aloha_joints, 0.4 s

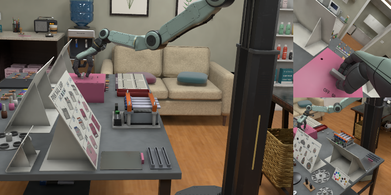R joints 40 49 46 27 -65 -44, 732 -414 139, 5 0 -100, 100 -1 5, 26, tips 19 34 149, 30 78 150, 8 79 150, -13 48 80. Torso joints 653. Base. Camera 557 1608 577, -10 -96 -27, -100 9 4
[0.695, 0.855, 0.804, 0.463, -1.129, -0.774, 0.22, 0.019, 0.034, 0.149, 0.030, 0.078, 0.150, 0.008, 0.079, 0.150, -0.013, 0.048, 0.080, 0.653, 0.000, 0.000, 0.000]

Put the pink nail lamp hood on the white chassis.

[0.695, 0.854, 0.805, 0.463, -1.130, -0.773, 0.10, 0.020, 0.041, 0.149, 0.030, 0.068, 0.150, 0.008, 0.072, 0.150, -0.013, 0.049, 0.079, 0.653, 0.000, 0.000, 0.000]
